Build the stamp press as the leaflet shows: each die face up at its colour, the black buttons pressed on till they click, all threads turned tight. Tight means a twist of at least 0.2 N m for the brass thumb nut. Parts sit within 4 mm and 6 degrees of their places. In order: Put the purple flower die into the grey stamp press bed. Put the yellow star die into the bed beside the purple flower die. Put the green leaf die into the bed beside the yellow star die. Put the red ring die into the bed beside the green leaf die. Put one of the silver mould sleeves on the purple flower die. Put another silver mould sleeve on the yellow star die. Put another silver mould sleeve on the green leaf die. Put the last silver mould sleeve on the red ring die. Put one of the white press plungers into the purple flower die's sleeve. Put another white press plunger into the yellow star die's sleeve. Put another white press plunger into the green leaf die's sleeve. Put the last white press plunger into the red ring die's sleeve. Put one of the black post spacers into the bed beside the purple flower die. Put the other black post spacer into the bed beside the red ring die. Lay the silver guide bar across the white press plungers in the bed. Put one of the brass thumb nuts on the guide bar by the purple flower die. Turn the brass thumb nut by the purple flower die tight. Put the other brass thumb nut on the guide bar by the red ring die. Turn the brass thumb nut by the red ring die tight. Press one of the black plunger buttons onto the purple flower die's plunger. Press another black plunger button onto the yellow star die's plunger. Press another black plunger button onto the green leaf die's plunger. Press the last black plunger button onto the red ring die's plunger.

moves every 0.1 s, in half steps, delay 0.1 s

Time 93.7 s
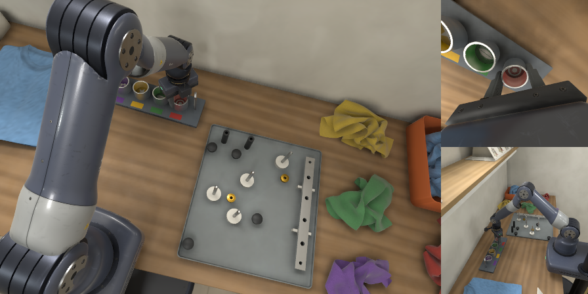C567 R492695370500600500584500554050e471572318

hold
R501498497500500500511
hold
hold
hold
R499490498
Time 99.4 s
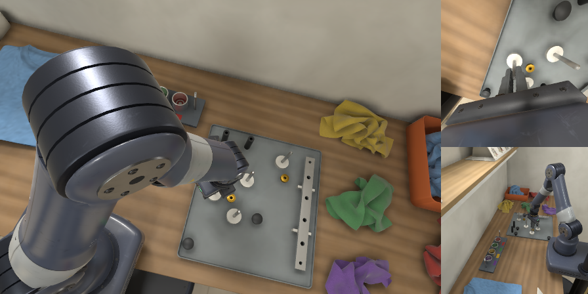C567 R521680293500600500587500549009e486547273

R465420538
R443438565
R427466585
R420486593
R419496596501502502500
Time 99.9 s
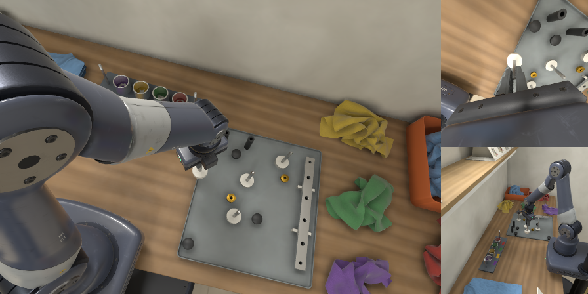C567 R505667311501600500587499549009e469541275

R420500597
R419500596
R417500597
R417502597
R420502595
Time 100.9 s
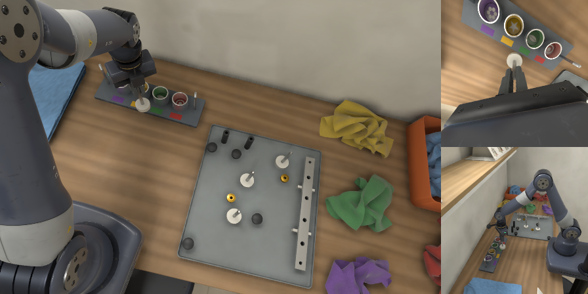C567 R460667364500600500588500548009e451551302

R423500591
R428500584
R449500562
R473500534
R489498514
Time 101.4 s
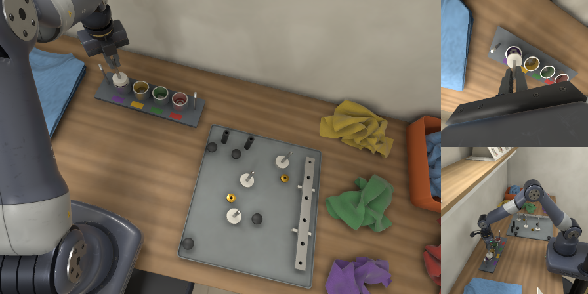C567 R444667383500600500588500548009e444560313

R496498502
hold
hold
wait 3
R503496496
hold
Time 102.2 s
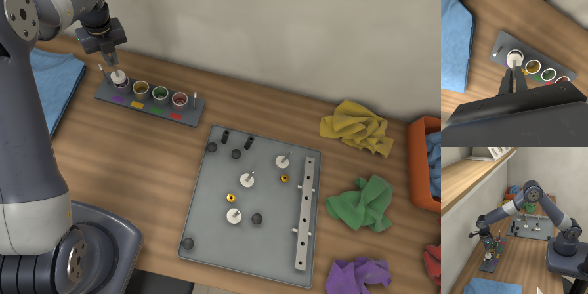C567 R443667384500600500588500548009e443560313

R503498496
hold
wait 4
R502502499
R504508498
R504512498
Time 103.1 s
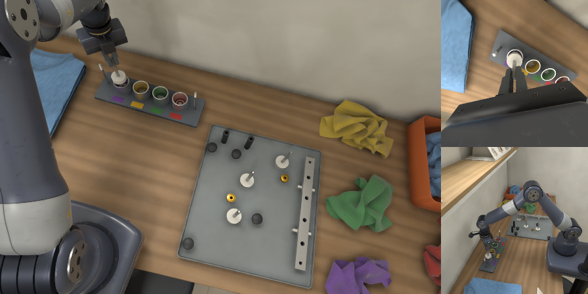C567 R444668384500600500588500548009e444561314

R502516499
R502518499
R502516499
R501512497
R501510497
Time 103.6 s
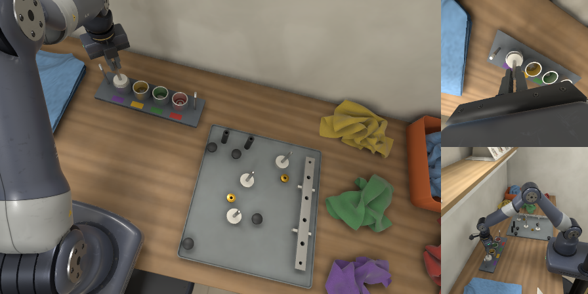C567 R444673384500600500588500548009e444563316

hold
hold
hold
R501508497
R501516497
R501520497
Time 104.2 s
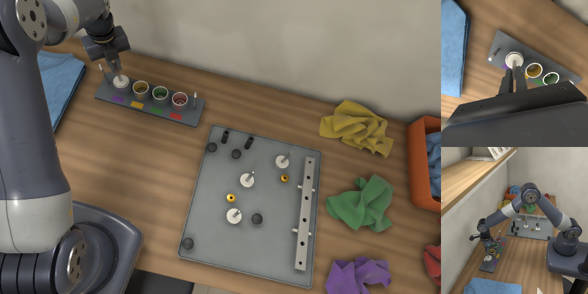C567 R444675384500600500588500548009e444564317

R501518497500500500513
R501510497
hold
hold
R501496497
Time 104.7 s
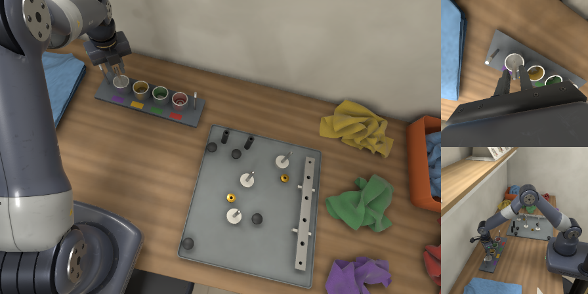C567 R444679384500600500588500548022e444566318

R502484499
R502468499
R503448496
R507438492
R528456476
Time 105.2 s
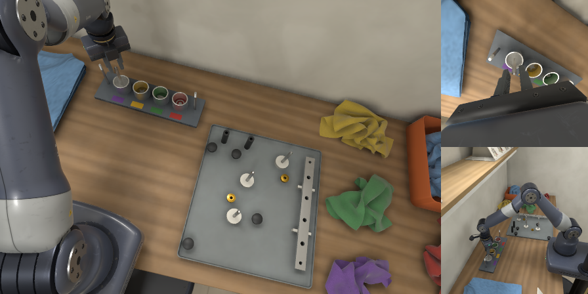C567 R444670384500600500588500548022e444561314

R552482457
R573496440
R587498428500500500508
R596498424
R596500424
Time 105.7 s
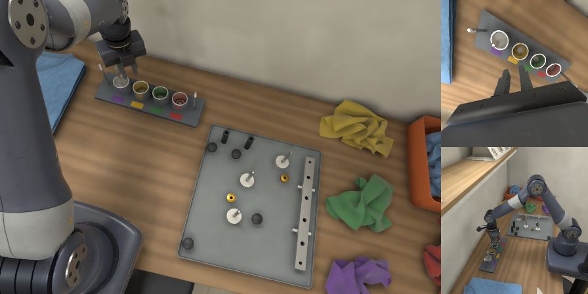C567 R462666369500600500588500548029e454553304

R593500423
R593498423
R594498425
R594500425
R594500425
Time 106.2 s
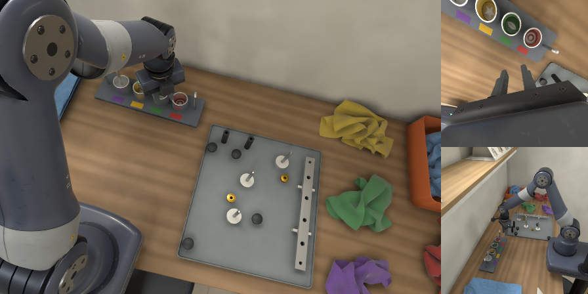C567 R488666349499600500588500548030e465548293

R594498425
R596498424
R595500422
R596500424
R598500423
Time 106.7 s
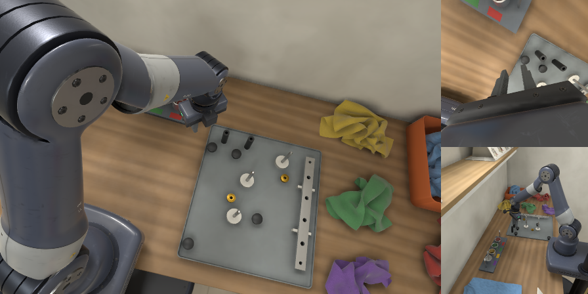C567 R515666328499600500588500548030e477547283

R596500424
R594500425
R592506426
R585516434
R559526454
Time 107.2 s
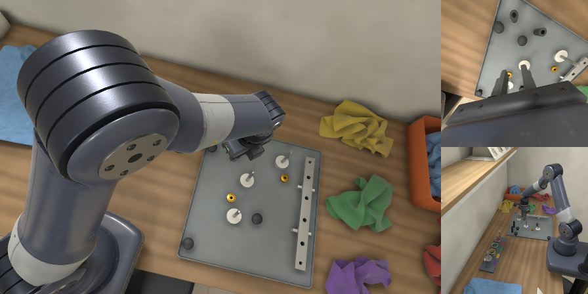C567 R538667310499600500588501548030e487550277

R534530474
R512518489
R504504498
hold
hold
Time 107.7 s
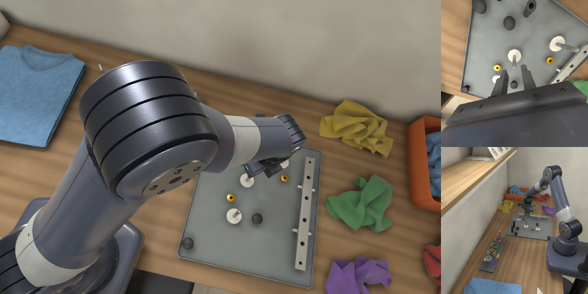C567 R547672303500600500588500548030e495554275

hold
hold
hold
R496500502
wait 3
R497510499
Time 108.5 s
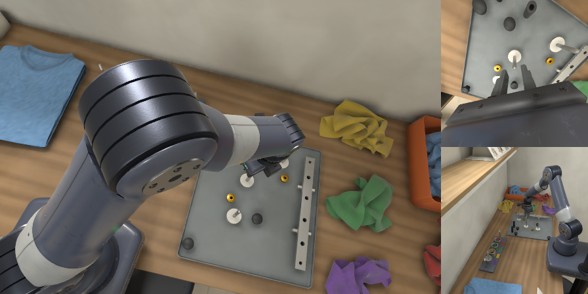C567 R547673303500600500588500548030e494554276

R496522497
R497536499
R499544498
R499540498
R499526498
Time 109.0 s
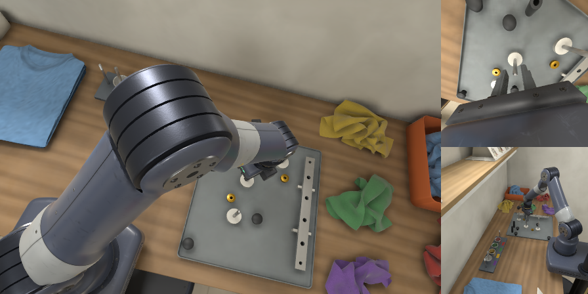C567 R547681303499600500588501548030e498557277

R498512501
hold
R499500498
R499500498502500499470
hold
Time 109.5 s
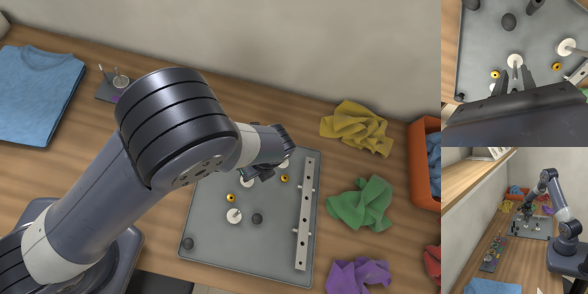C567 R547684303500600500588500548029e500559278

hold
hold
hold
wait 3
R499482498
R496464502
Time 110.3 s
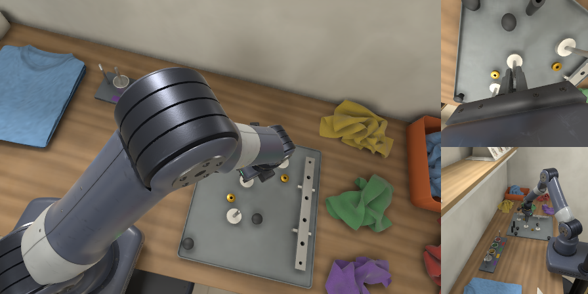C567 R547684303500600500588500548009e499558278

R482438514
R462422531
R437434553
R419462571
R412484579
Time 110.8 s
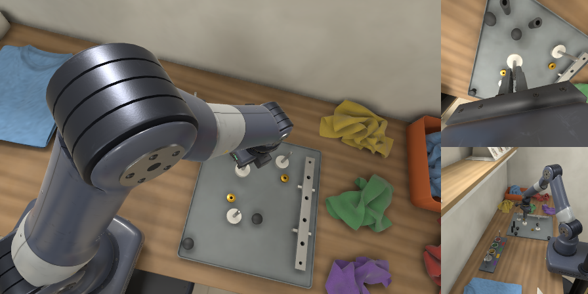C567 R536668312501600500588499548009e485549279

R408494579
R408500579
R409500581
R410500580501498502500
R409498581
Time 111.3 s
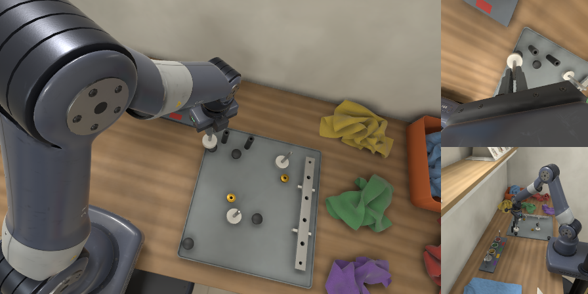C567 R514667332501600500588499548009e475548286

R410498580
R409500581
R410500578
R410500580
R409500581
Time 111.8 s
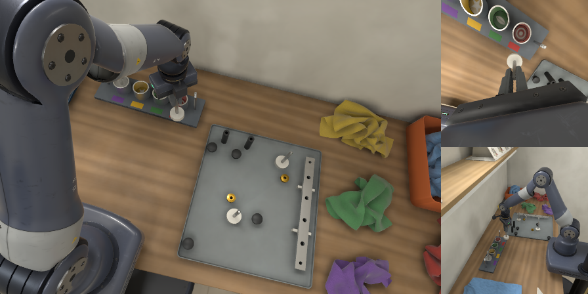C567 R486667356500600500587500549009e462551299

R410498578
R411498577500498500500
R419498571
R442500550
R469498527501500502500
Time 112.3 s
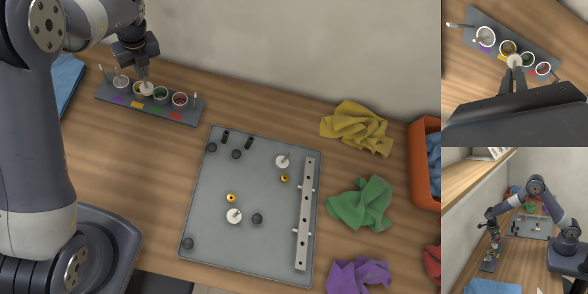C567 R463667377501600500587499549009e452558310

R489498510
R498498501
hold
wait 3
R503496496
R504496495
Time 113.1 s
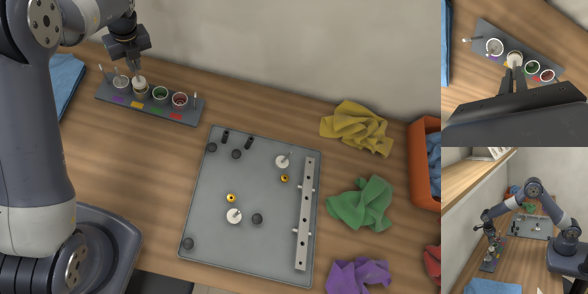C567 R460667379500600500587500549009e451558311

hold
R501498497
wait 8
R501504497
R499510498
R499514498
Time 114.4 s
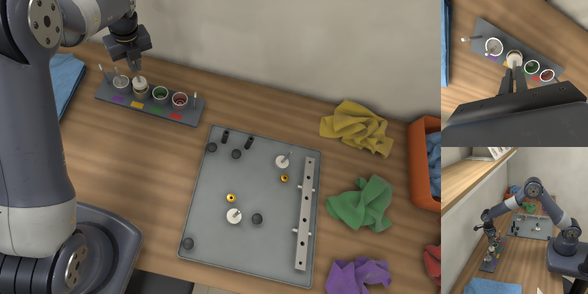C567 R460668379500600500587500549009e451559311

R501516497
R501516497
R501516497
R501514497
R501510497
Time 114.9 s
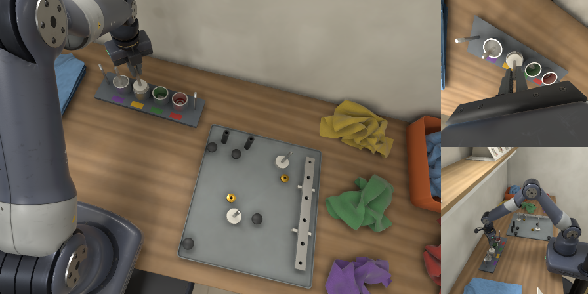C567 R460673379500600500587500549009e452561313

R501504497
hold
hold
R501508497
R501518497
R500520500
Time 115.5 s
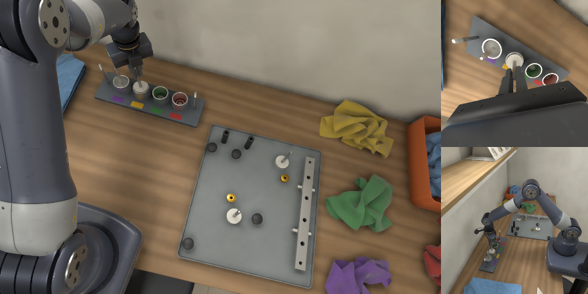C567 R460675379500600500587500549009e452562315

R500518500500500500513
R501510497
hold
R501498497
R501496497
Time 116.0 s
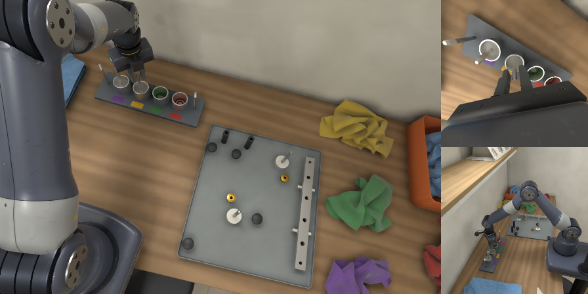C567 R460679379500600500587500549022e452564316

R501484497
R504470494
R514470479
R530478458
R549488430
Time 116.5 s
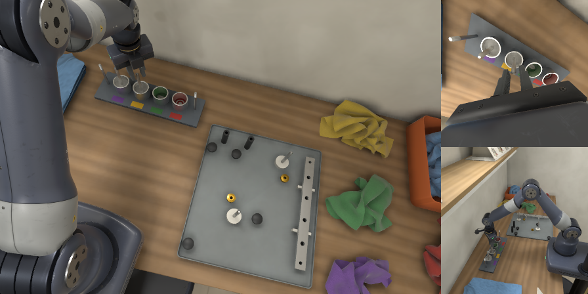C567 R462674376500600500587500549022e453559311

R564494411500502500508
R571498401
R571498401
R571498398
R571500401
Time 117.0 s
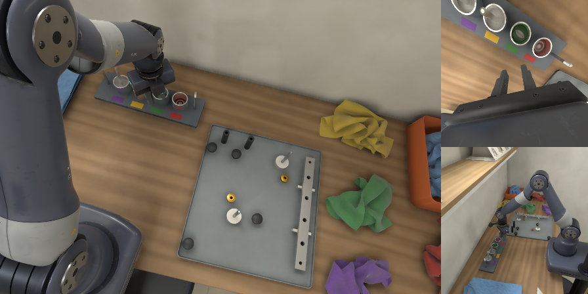C567 R478673354500600500587500549030e461551300

R572500400
R571498401
R570498404
R571500401
R571500401
